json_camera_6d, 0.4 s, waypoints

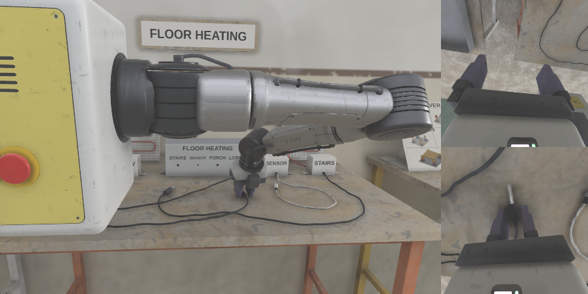R 69 130 845, -15 78 60, 95 -5 30, 26. L -686 -155 695, -2 97 23, 100 0 9, 94. Base. Camera 342, 2 -97 -23
{"right": {"position": [0.069, 0.130, 0.845], "rotation": [-0.264, -0.619, 0.740, 0.953, -0.051, 0.298], "gripper": 0.026}, "left": {"position": [-0.686, -0.155, 0.695], "rotation": [-0.084, -0.234, 0.969, 0.996, 0.000, 0.086], "gripper": 0.094}, "base": [0.000, 0.000, 0.000]}

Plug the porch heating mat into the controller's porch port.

{"right": {"position": [0.068, 0.129, 0.845], "rotation": [-0.256, -0.618, 0.743, 0.956, -0.050, 0.288], "gripper": 0.000}, "left": {"position": [-0.686, -0.155, 0.695], "rotation": [-0.084, -0.234, 0.969, 0.996, 0.000, 0.086], "gripper": 0.094}, "base": [0.000, 0.000, -0.001]}
